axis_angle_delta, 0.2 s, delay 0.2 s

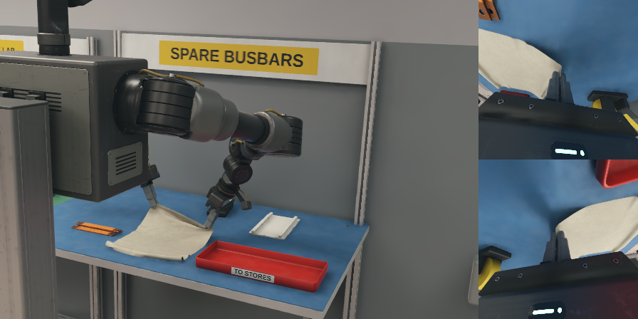R 575 -110 930, 0 42 -91, -100 0 0, 2. L 603 111 951, -1 -42 -91, 100 0 -1, 2. Base. Camera -820 -798 1514, 89 38 -23, 40 -92 4

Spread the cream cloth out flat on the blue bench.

right position: 2.7 0.0 -2.5; rotation: -0.32 -0.81 -0.50 0.3; gripper: 0.1
left position: 3.4 0.0 -4.1; rotation: 0.12 -0.88 0.46 0.5; gripper: 0.0
